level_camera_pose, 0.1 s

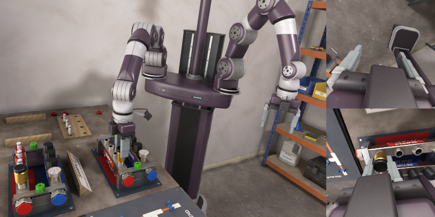R -100 473 762, 0 100 0, -55 0 84, 33. L 483 374 879, 0 100 0, -94 0 35, 94. Base. Camera 600, 4 36 93, 100 -10 0
R475618441500600500445500584033 L621593470500600500406500535094 B500500500

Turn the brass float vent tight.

R474618441500600500489500599028
